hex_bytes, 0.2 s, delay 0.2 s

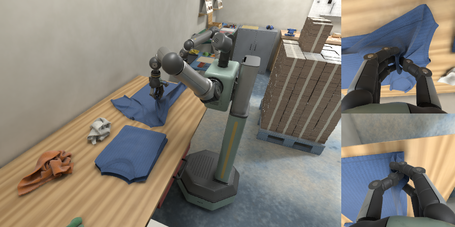R 145 703 1585, 8 100 -3, 91 -9 -41, 0, tips 0 4 138, 23 -9 140, 0 18 149, -23 -9 140. L -76 636 1146, 0 100 2, -61 2 -79, 2, tips 0 8 142, 23 -7 145, 0 -12 146, -23 -7 145. Base. Camera 1635, 2 55 83, 100 -3 0

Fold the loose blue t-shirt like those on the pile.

8017B08378727F6800FFF80080080080080080080080080080080080072F8498D27D5790804FEE800800800800800800800800800800800800800800800
